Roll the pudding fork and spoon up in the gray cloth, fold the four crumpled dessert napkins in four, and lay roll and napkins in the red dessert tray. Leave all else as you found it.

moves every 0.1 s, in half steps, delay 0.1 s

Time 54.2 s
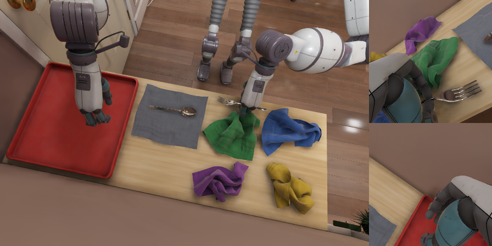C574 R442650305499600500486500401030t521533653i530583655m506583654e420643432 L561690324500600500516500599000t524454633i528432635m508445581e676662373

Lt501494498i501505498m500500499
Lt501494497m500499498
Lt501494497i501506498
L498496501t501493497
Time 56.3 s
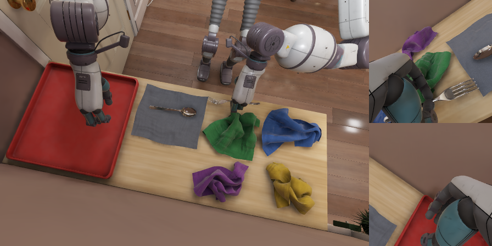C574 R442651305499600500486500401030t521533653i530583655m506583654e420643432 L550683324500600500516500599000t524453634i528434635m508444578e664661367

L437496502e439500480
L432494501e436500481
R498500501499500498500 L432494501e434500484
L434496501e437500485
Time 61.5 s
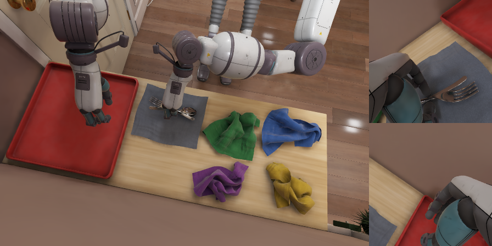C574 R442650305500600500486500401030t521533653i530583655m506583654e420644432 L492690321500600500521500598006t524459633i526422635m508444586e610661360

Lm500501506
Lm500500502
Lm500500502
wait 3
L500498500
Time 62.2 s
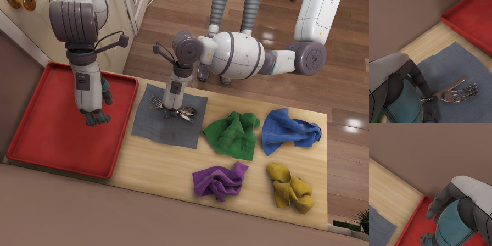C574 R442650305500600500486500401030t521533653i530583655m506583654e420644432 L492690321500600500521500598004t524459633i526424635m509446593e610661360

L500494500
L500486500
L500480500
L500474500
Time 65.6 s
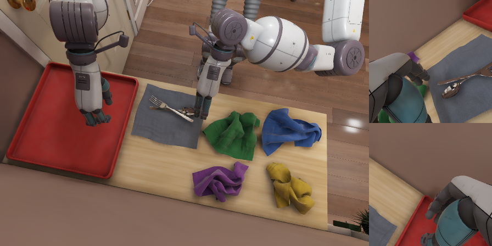C574 R442650305500600500486500401030t521533653i530583655m506583654e420643432 L521672325500600500521500598119t522514652i530371653m505370654e636653354

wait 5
L493504492t500495501i500503501m500501500
L486508484t500490501i500508501m500505500
L479512478500502500500t500488501i500511501m500508500
L475514473t500488500i500512500m500511500
L473514472501502502500t500489500i500511500m500511500
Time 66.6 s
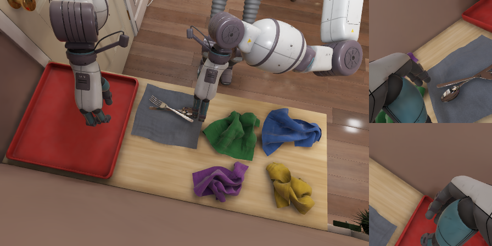C574 R442650305500600500486500401030t521533653i530583655m506583654e420643432 L518673322501600500522500598108t522505653i530379655m505374654e634653354

L472514470501502502500t500493500i500505500m500511500
L473516472t499495500i500505500m500511500
L476518475498502501500i500504500m500505500e483494495
L480518480t500497500i500501500m500500501
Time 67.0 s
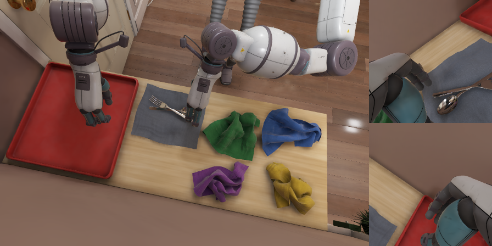C574 R442650305500600500486500401030t521533653i530583655m506583654e420643432 L513676316500600501523499597086t522494653i529388654m505388654e629653354

L487518483498502501500t500499500i500502500m500501500
L492518490
L496522495
L497524497
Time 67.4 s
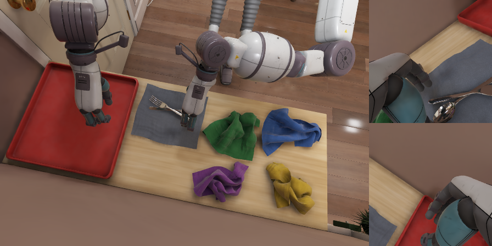C574 R442650304500600500486500401030t521533653i530583655m506583654e420643432 L510680313500600500524500597081t521492653i529391654m506390654e627653353

L497528497
L497526499
L497524499
L497518499
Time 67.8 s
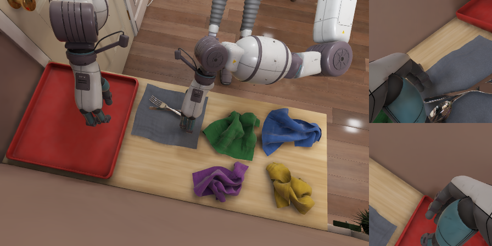C574 R442650305500600500486500401030t521533653i530583655m506583654e420644432 L509685312500600500524500597081t521492653i529392654m506391654e627655355

L499512498t500497500i500502500m500502500
L500506500m500501500
L501502502t500494500i500503500m500502500
L501502504t500497500i500503500m500503500
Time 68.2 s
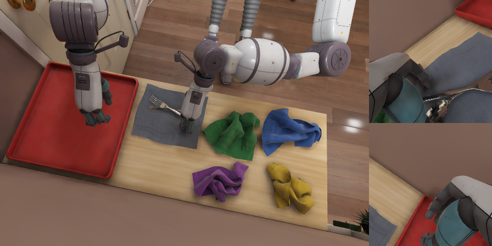C574 R442650305500600500486500401030t521533653i530583655m506583654e420643432 L509688312500600500524500597078t521491653i529393654m506392654e627656355

L502500506500498500500t500496500i500505500m500505500
L502500506t500496500i500505500m500505500
L500500506500498500500t500495500i500505500m500505500
L500500506t500495500i501505500m500505500
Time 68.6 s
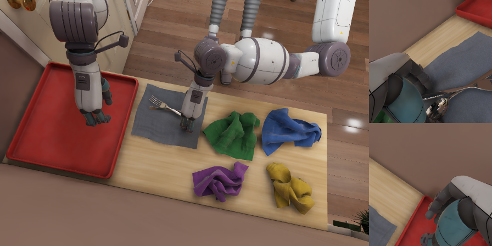C574 R442650305500600500486500401030t521533653i530583655m506583654e420643432 L509688313500600500523500597069t521486653i529398654m506396654e627657356

L501500508500498500500i501505500m500505500
L501500508t500496500i500505500m500505500
L501500508502498499500i500505500m500505500
L500500506t500496500i500505500m500505500
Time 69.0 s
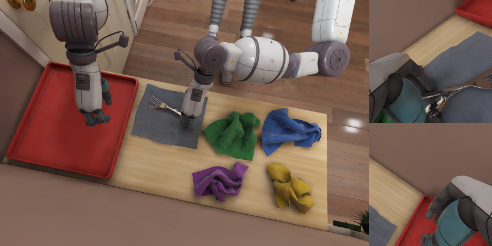C574 R442650305500600500486500401030t521533653i530583655m506583654e420644432 L509688314500600500522500597058t521481653i530404654m506402654e627657356

L500500506500498500500i500505500m500505500
Lt500496500i500504500m500505500
hold
Lt500496500
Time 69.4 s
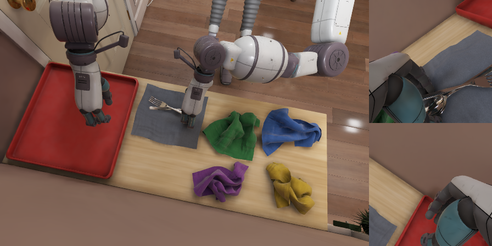C574 R442650305500600500486500401030t521533653i530583655m506583654e420644432 L509688316500600500521500598048t521478653i530409654m506408654e627658356

L500500500t500499500
Lt500497500i500503500m500501500e501494497
Lt500497500m500502500
Li500503500
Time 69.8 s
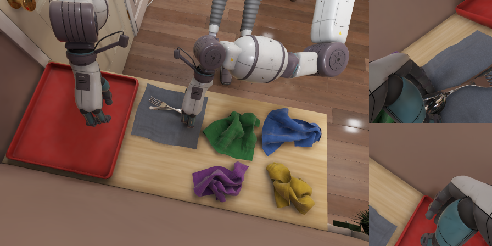C574 R442650305500600500486500401030t521533653i530583655m506583654e420643432 L509688316500600500521500598044t521475653i530411654m506410654e627658356

Lt500499500i500498500m500500501
Lm500499500
hold
hold
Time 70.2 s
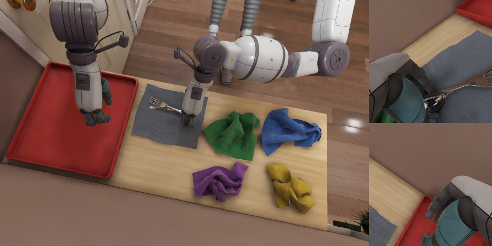C574 R442651305500600500486500401030t521533653i530583655m506583654e420643432 L509688316500600500521500598041t521473653i530412654m506411655e627657356

hold
L501498502
L501498504t500496500i500502500m500501500
L502496506t500499500i500501500
L502496506t500496500i500504500m500504500
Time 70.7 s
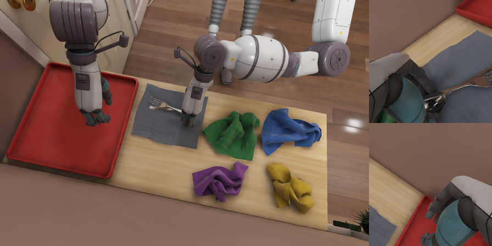C574 R442650305500600500486500401030t521533653i530583655m506583654e420643432 L509688316500600500521500598040t522471653i530411654m506411654e627657356

L500496506t500497500i500504500m500505500
L500496506t500496500i500504500
L500498506t500497500i500504500m500504500
L501498504t500499500i500501500m500501500
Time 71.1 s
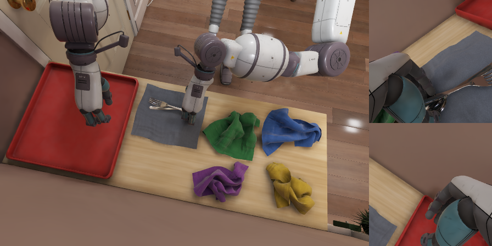C574 R442650305500600500486500401030t521533653i530583655m506583654e420643432 L509687317500600500521500598032t522468653i530416654m506416654e628657356

Lt500497500i500503500m500501500
Lt500496500m500501500
Lt500496499
Lt500497499i500503499m500502499
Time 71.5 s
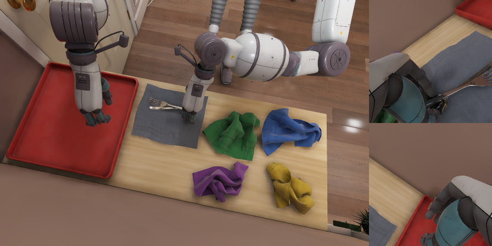C574 R442650305500600500486500401030t521533653i530583655m506583654e420643432 L510687318500600500521500598026t522464653i530418654m506418654e628657356

Lt499502500i500499500m500501500
Li500499500
hold
hold
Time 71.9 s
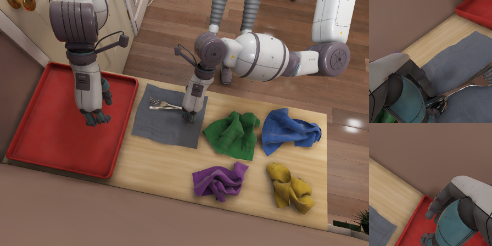C574 R442650305500600500486500401030t521533653i530583655m506583654e420643432 L510687318500600500521500598026t521465653i530418654m506419654e628657356

R508506510t500498500i500502500m500502500 L500492500t500504500i500497500m500496500
R516514520500498500500 L500482500
R522520530 L500472500
R526522535500498500500 L500472500
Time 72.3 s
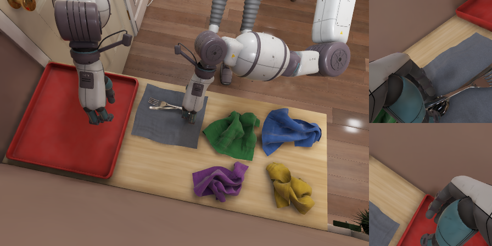C574 R444652307500600500487500401033t521531653i530585655m506585654e419644434 L510684318500600500521500598033t521468653i530416654m506415654e627657356

R529524538500496500500 L500476500
R532528540502496499500 L500482500
R532528541502496499500 L500488500
R532528541 L503496503
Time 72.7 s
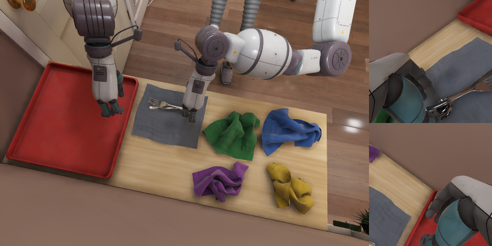C574 R450657315500600500489500401033t521531653i530585655m506585654e418646441 L510680318500600500521500598034t521469653i530415654m506415654e627655355

R530528540500496500500 L507500506500502500500e509494497
R526528537 L510500509500504500500
R526526535502496499500 L512498510500504500500
R523526534 L516502513500506500500
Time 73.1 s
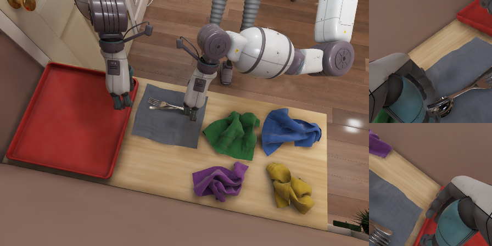C574 R456663323500600499491499400033t521531653i530585655m506585654e416647448 L511680319500600500523500597034t521469653i530415654m506415654e628654354

R523526534 L517502517500506500500
R523528534500498500500 L518500519502506499500
R525530533500496500500 L518500519502508499500
R523530534 L520500518499508498500
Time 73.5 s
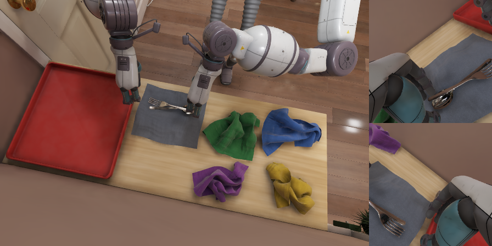C574 R461668330500600500493500400033t521531653i530585655m506585654e415647455 L514680323500600500527500596034t521469653i530415654m506415654e632655355

R522528532 L520502520499508498500
R522528530502498499500 L520502520500506500500
R519528529502496499500 L520502518502506499500
R519524527 L517500517502508499500
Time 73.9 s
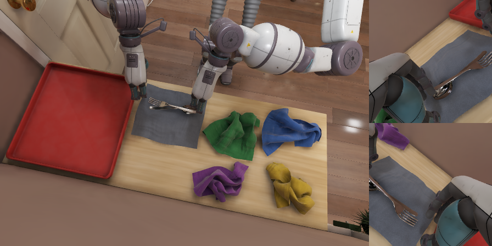C574 R465674336500600500494500400033t521531653i530585655m506585654e415648461 L518680327500600500532500595034t521469653i530415654m506415654e638656356

R516522526 L516500513500508500500
R515520522500498500500 L515500512
R513516517 L510500511500504500500
R509512514 L508500510e512494498
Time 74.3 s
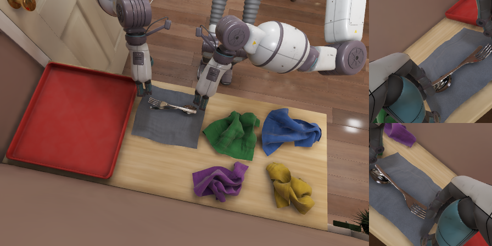C574 R468679341499600500496500400033t521531653i530585655m506585654e414647465 L522680329500600500536500593034t521469653i530415654m506415654e642657357

R505508509
hold
L500500500
hold
hold
